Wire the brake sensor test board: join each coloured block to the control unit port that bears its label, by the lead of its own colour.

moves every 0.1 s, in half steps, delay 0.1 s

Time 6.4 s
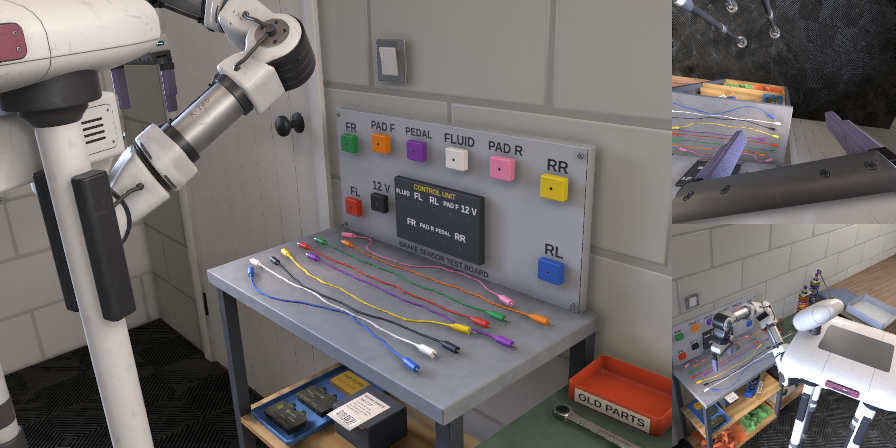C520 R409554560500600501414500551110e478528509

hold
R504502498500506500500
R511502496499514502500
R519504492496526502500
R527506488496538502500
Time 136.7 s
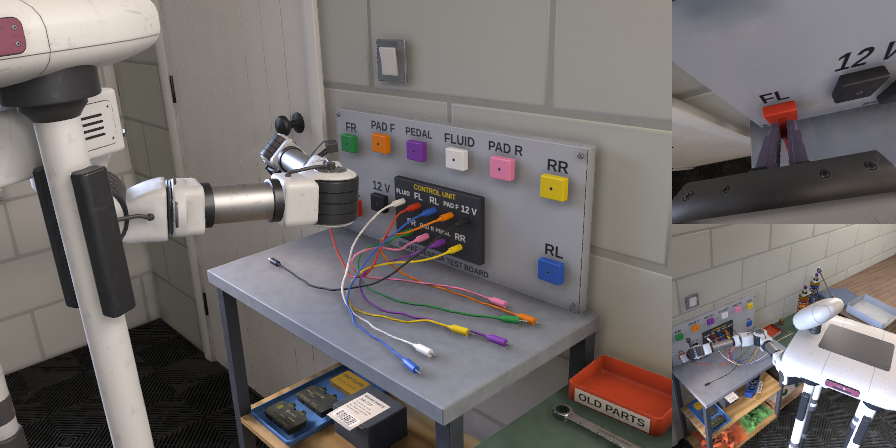C520 R496628622555570544562500422011e492585509

hold
R497500498499500502513
hold
hold
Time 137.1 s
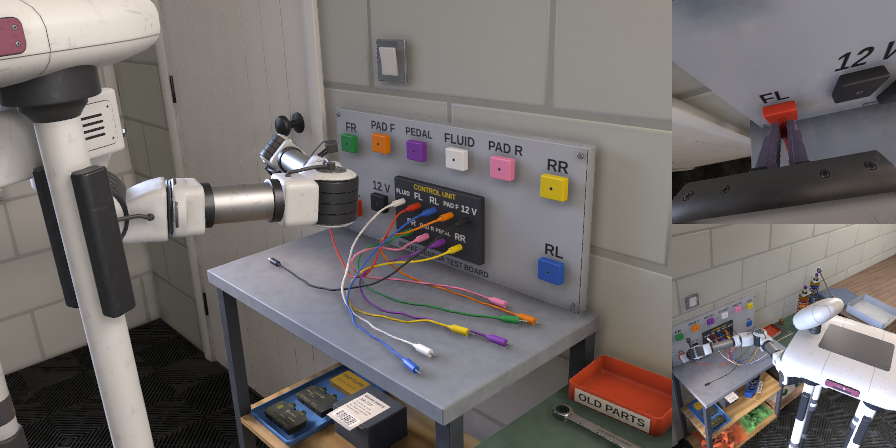C520 R496628622556570544562500422011e491585509

hold
hold
hold
R491482493
R481466485500498500500
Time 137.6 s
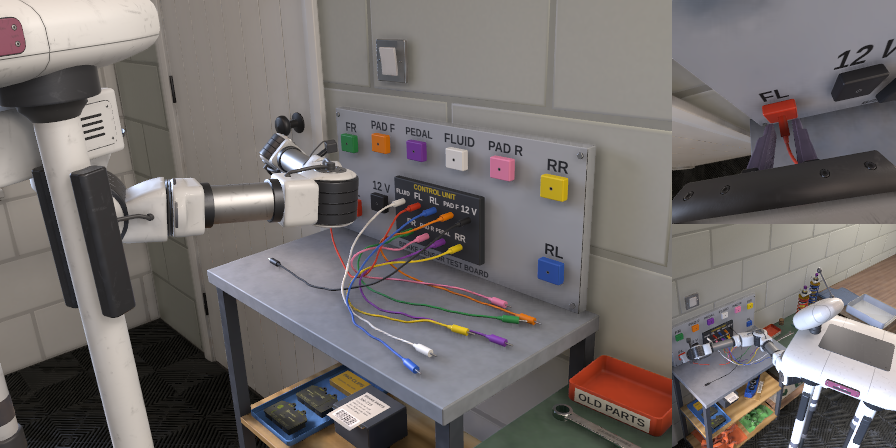C520 R496628622555571544562500422024e491585509

R470450474500492500500
R462446464500484500500
R463458460500472500500
R467478461500464500500
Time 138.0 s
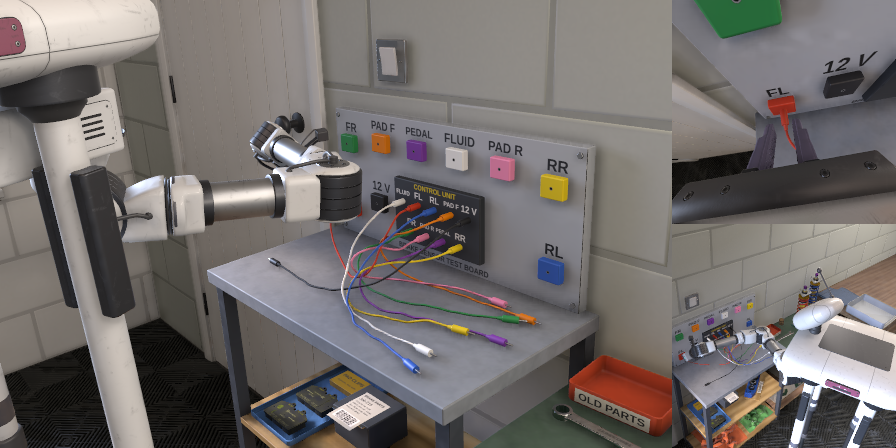C520 R490619616553571547567500426024e493581504

R473490463500460500500
R472494465500458500500
R472496465500458500500
R472498465502458501500
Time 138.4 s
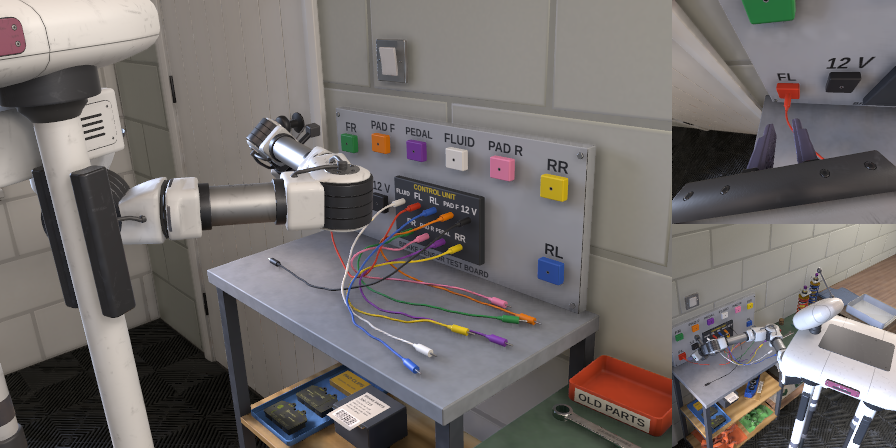C520 R484616608538571560585499447024e497580489

R472498465502460501500
R471500462500460500500e501496434
R471502462500458500500e500490433
R471506462500458500500
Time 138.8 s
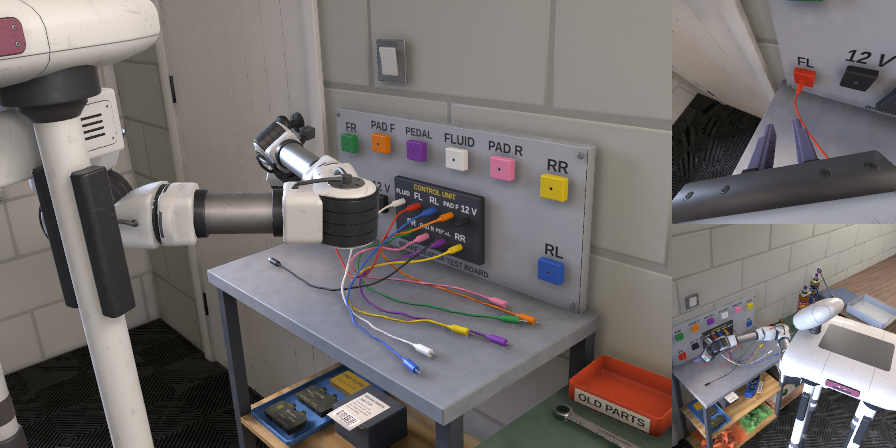C520 R478615601519570568596500474024e498581475

R471512462499460502500
R470516461499460502500
R471520459500458500500
R471524459500458500500
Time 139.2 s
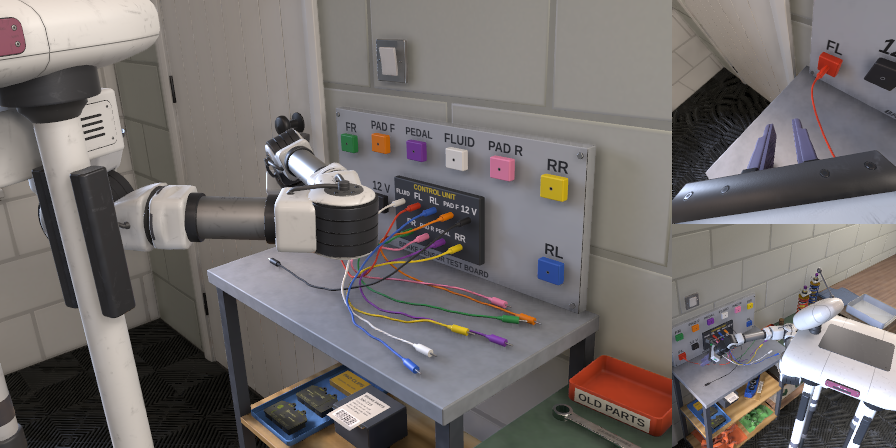C520 R472617592498571571600500503024e497580463

R471532459500458500500
R471538459500458500500
R471544459500460500500
R474548462500462500500
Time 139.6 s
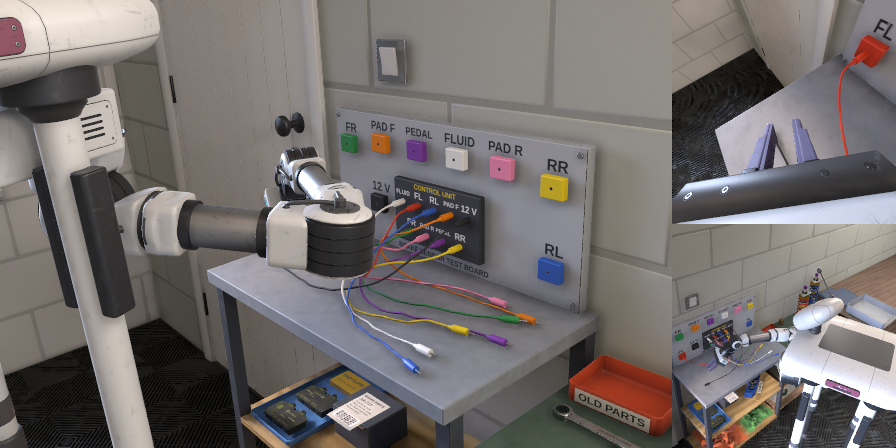C520 R466624584478571567595500532024e495584454

R478540470500470500500
R486528479500480500500
R493514489500490500500
R498506496500496500500
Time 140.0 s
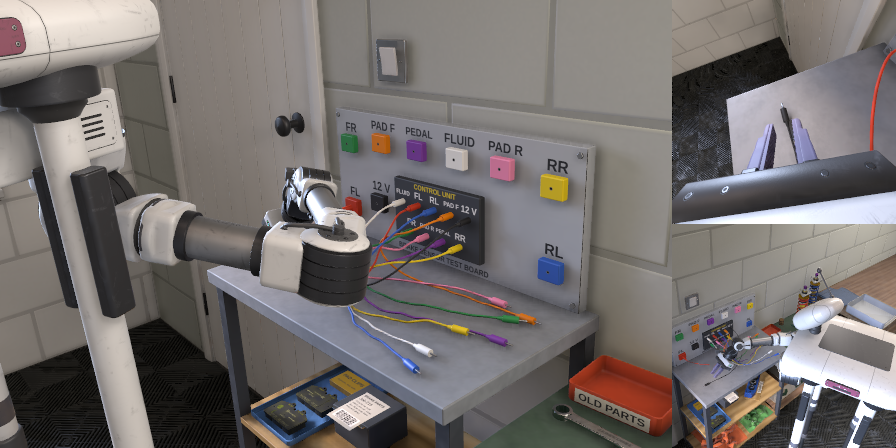C520 R461632577464571561586500552024e493591451

hold
hold
R496508512500498500500
R489518524
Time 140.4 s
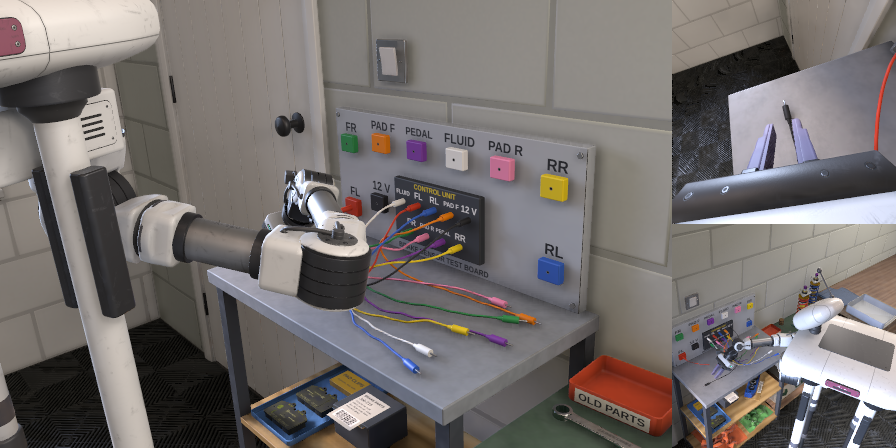C520 R461633577463571560585500553024e492591450

R481528536499496502500
R479530539500494500500
R485532532
R489532520500498500500
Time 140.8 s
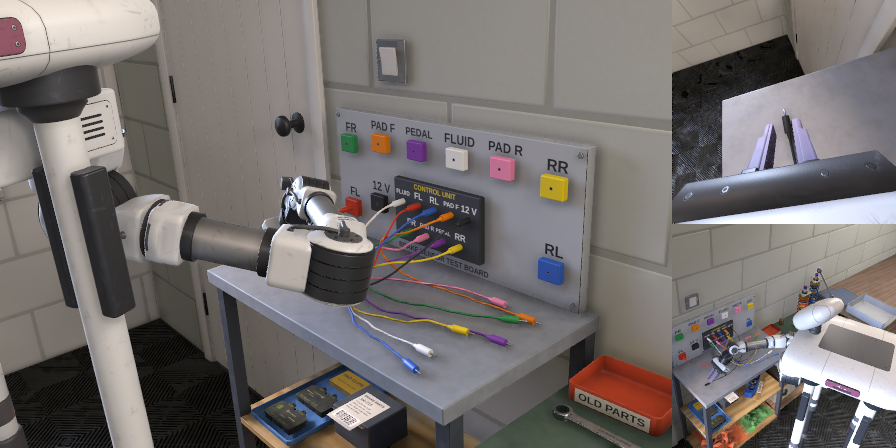C520 R457638584460570559583500556024e494594458

R494530511
R498524503
R500514500
hold
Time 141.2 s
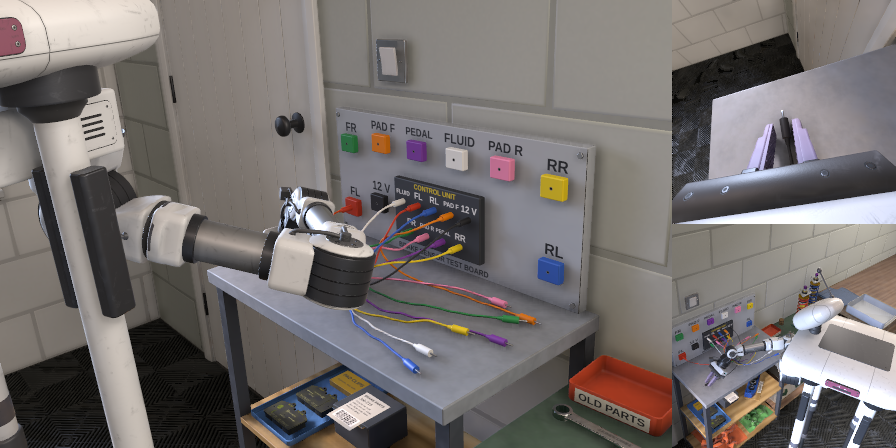C520 R456644586460570558582500557024e494597462

hold
R500502500498500499476
hold
hold
hold
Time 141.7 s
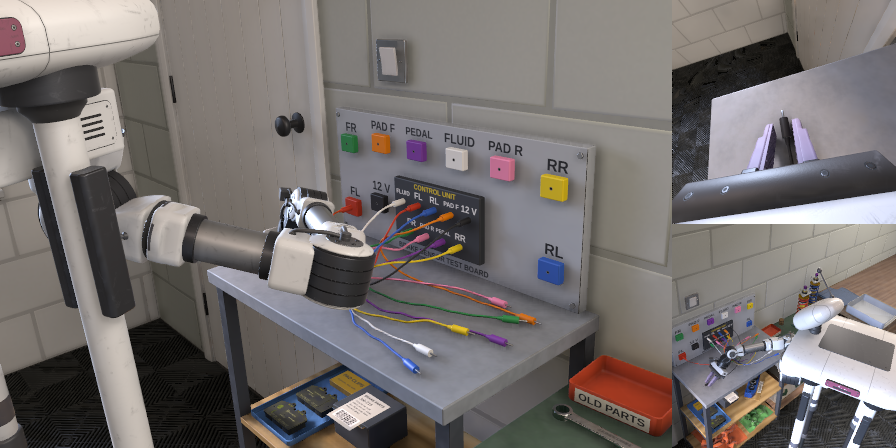C520 R456644586460571558583500557022e494597462

hold
hold
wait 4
R500484500
R504464501500504500500
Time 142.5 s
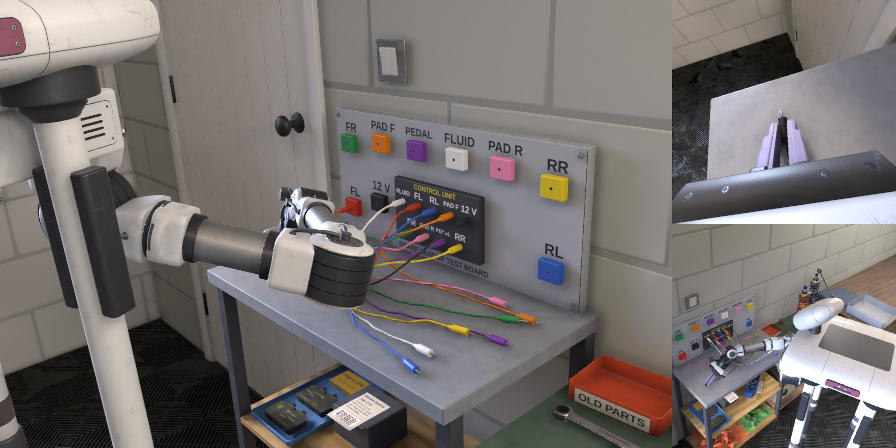C520 R457644586460571559583500556011e494597462

R516446505500518500500
R525442507500530500500
R533444511500538500500e506462487
R535448510500540500500
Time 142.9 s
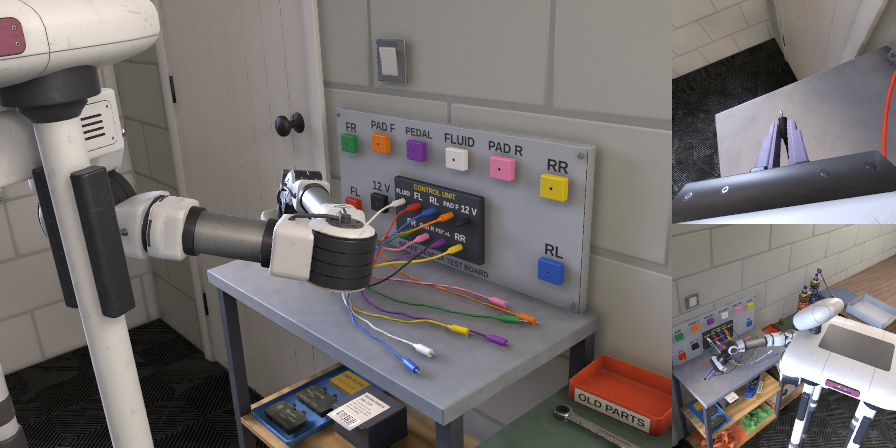C520 R459635587467571562588500547011e495590460

R537454509500540500500
R536460506500540500500
R536468506500542500500
R536474503500542500500
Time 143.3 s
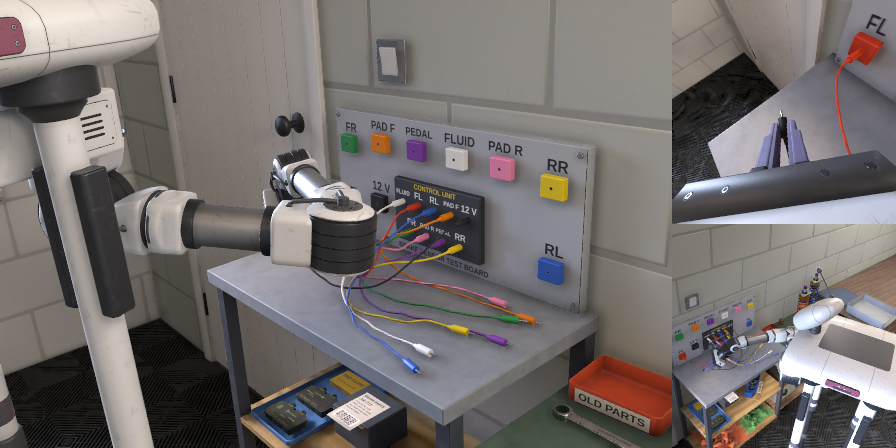C520 R467625589486571569598500520011e496584459

R534480502500540500500
R534486499500540500500
R534490499500542500500
R532494498500542500500
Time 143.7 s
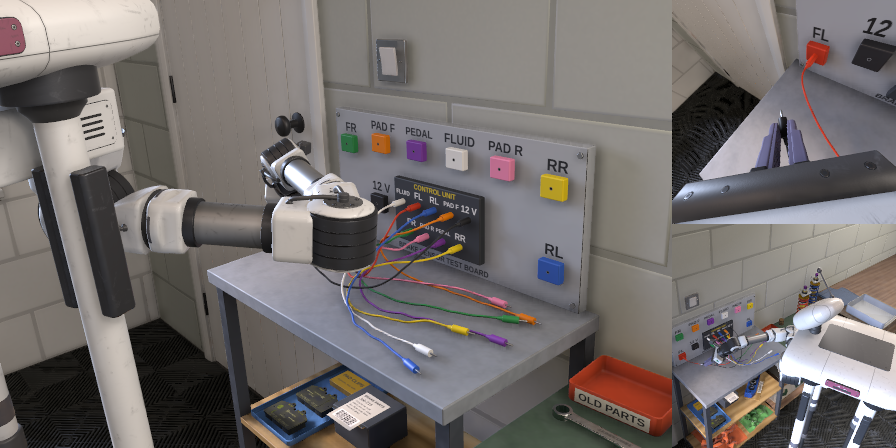C520 R474620589507571570600500490011e496583460

R531498496500540500500
R533502493500540500500
R535502495500540500500
R535502497500542500500
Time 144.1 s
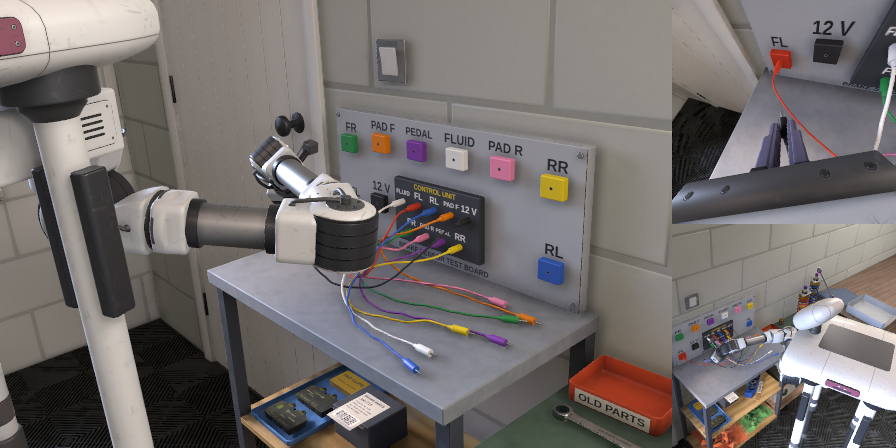C520 R482620588529571564591500459011e497585464

R539502503498542499500
R544504509498540499500
R552506518500538500500
R556508526500534500500
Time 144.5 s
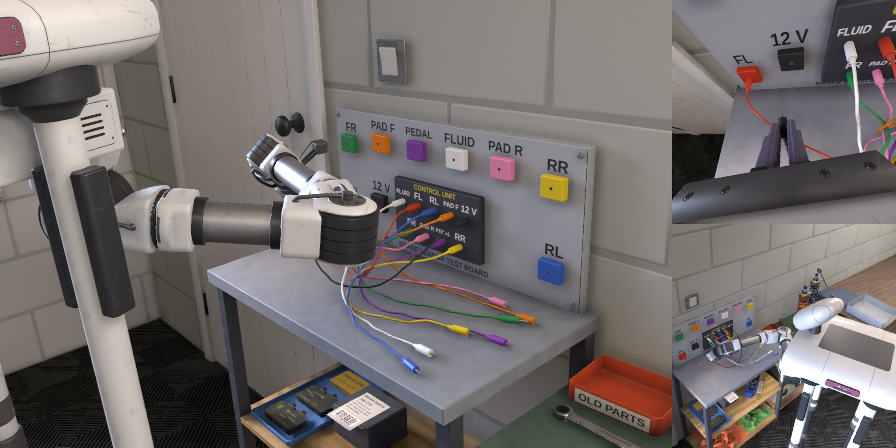C520 R490620589547571553575500434011e497586473

R547506527500526500500
R534504522500518500500
R518502509
R506500502
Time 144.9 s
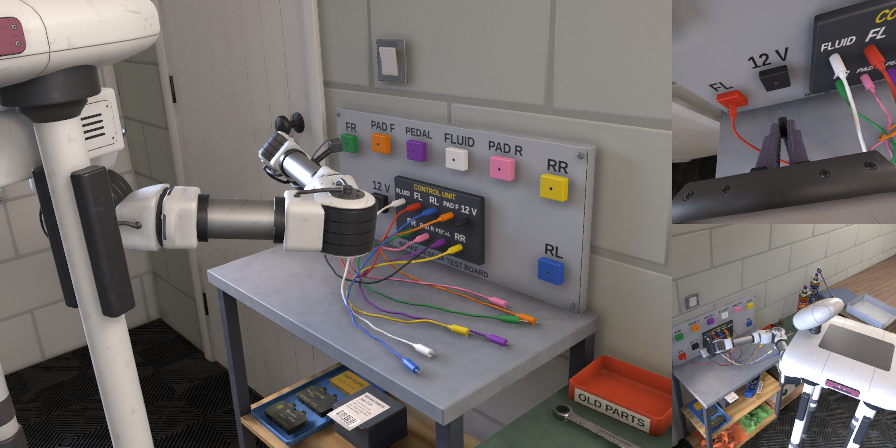C520 R499621594554571545563500422011e497587482

hold
hold
R513498513
R527498524
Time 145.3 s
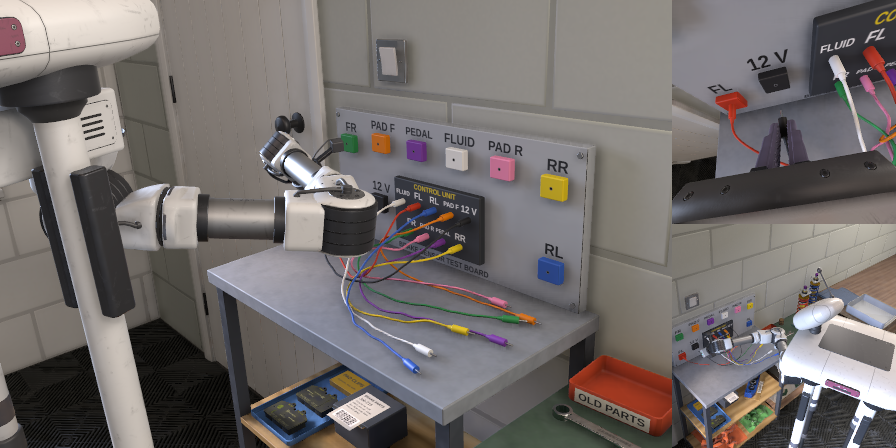C520 R500621595555571544563500422011e497587482

R536498529
R533498526
R527498521
R519498515
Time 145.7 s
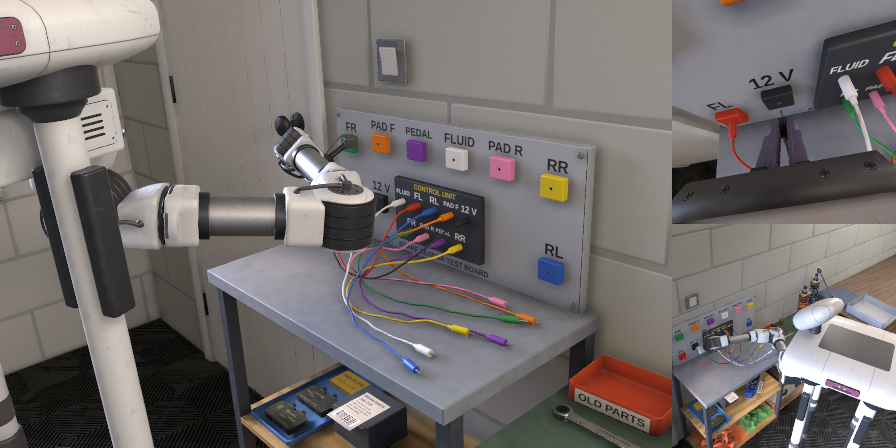C520 R507621600555571544563500422011e497586486

R514498511500502500500
R510500510
R508500506
hold
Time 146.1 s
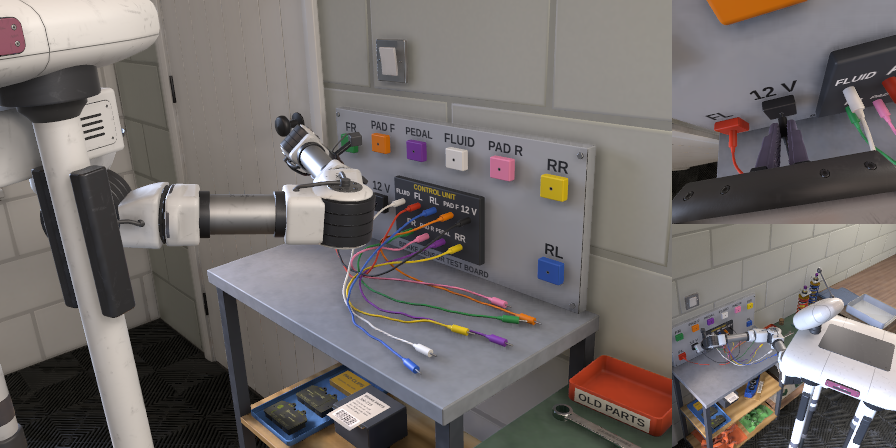C520 R509621603555571544562500421011e497586488

hold
hold
R509500505501500498500
R517500511502500497500
R520500513
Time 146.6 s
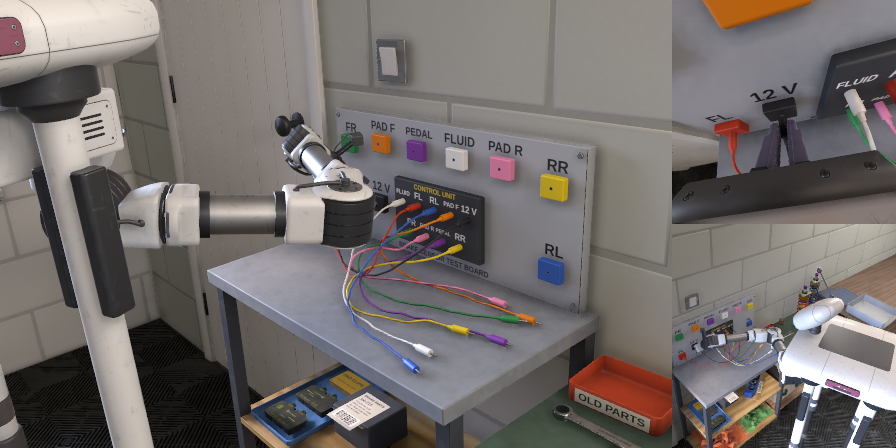C520 R510621603555571544562500422011e497586488

R520500516502500497500
hold
hold
R514500508502500497500
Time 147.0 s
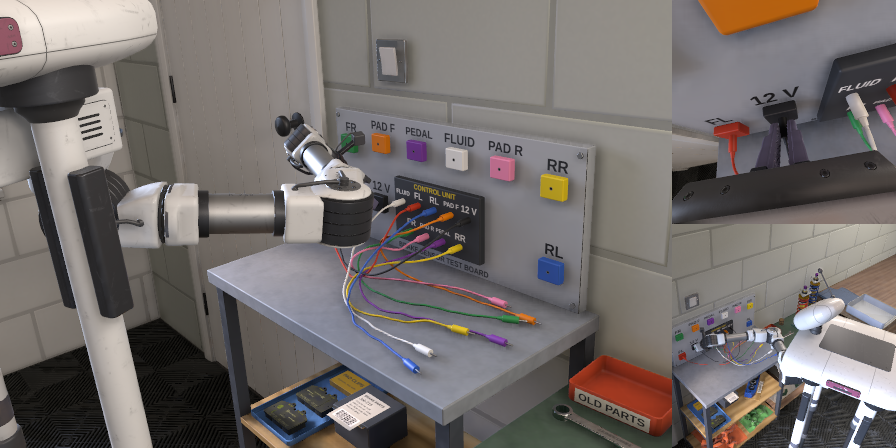C520 R511621604555571544562500422011e496586489

R508500503
R502500501501500498500
R497500498
hold
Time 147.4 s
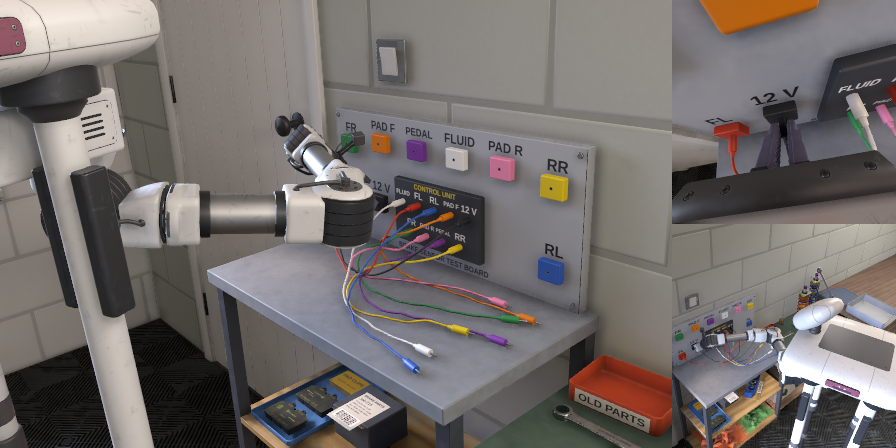C520 R511621604555571544562500422011e497586489

R498500496
hold
hold
R500500500500500500500
hold
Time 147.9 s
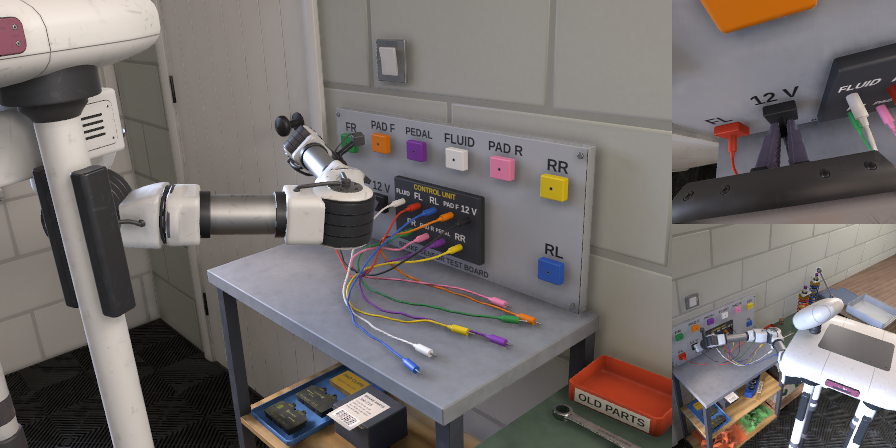C520 R511621604556570545563500422011e497586488

hold
hold
R498500499500500500513
hold
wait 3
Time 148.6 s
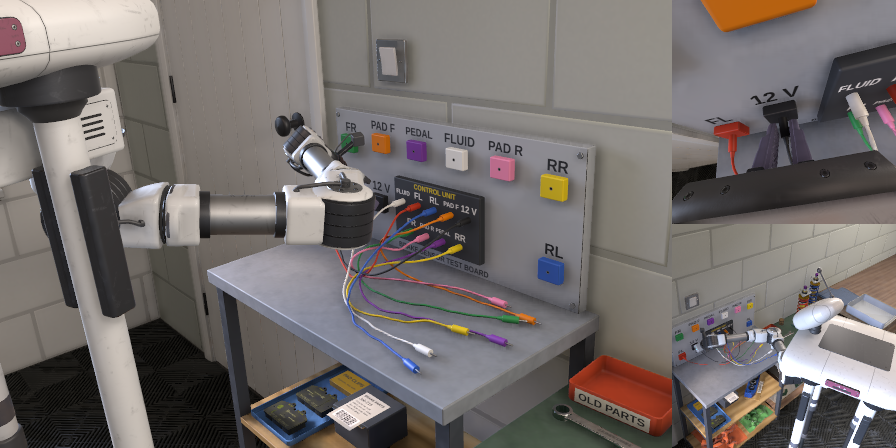C520 R511621604556570545563500422016e497586488

hold
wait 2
R491484493499502502500
R484468482
R481452467500504500500
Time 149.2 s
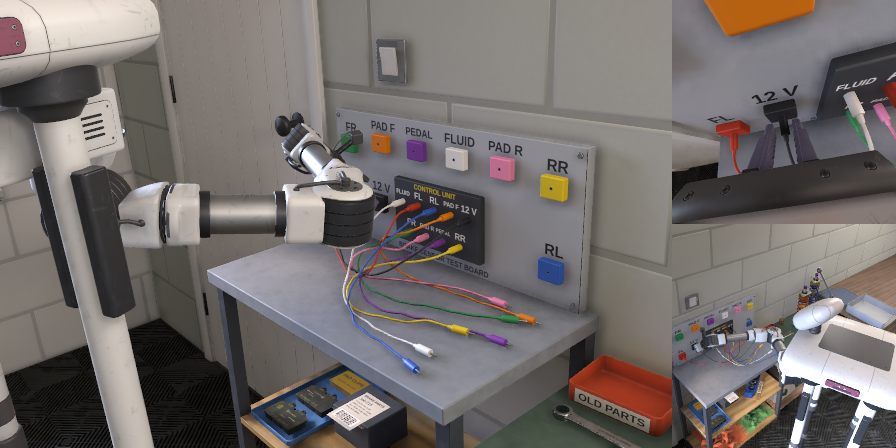C520 R510620603555571544562500422024e497585488

R487448449500510500500
R504458427500518500500
R528476407500528500500
R544488397500532500500
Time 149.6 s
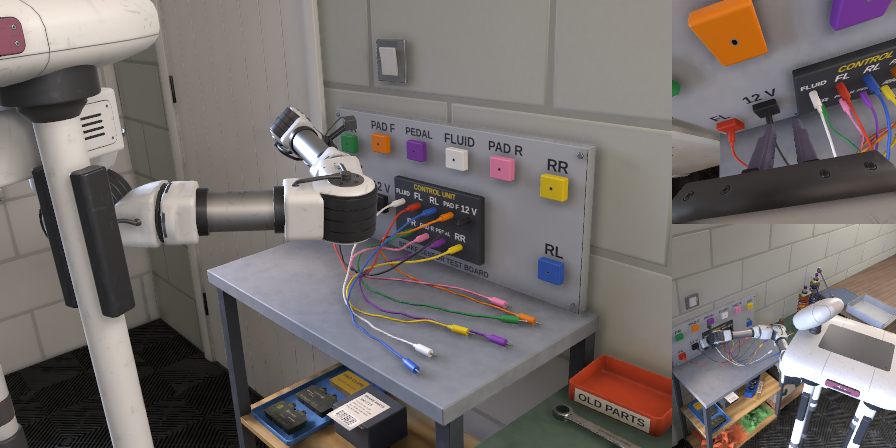C520 R509609590559570539554500416024e498581482

R549494393499534502500
R549496393499536502500
R546498394498536499500
R548500395498534499500e491490437
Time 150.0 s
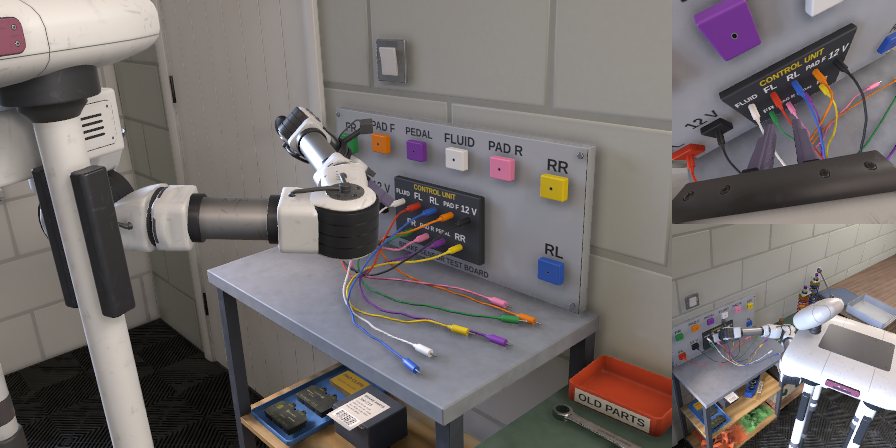C520 R517608571566571525535501406024e497581468

R548502395500534500500e489466430
R550508399499534502500e488468434
R549516403499534502500e486488443
R549526409500532500500e486486450
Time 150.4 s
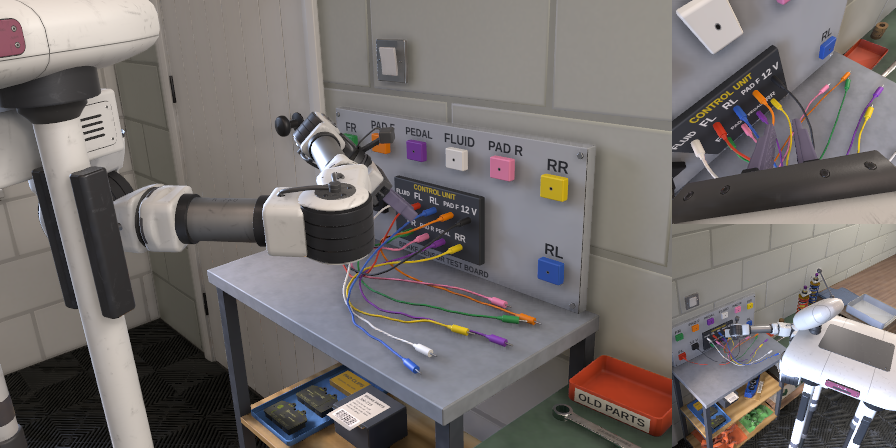C520 R528609549570571508511500401024e495577454

R550530412498530499500e486476453
R550538417498530499500
R550542425500528500500
R548552431499526502500
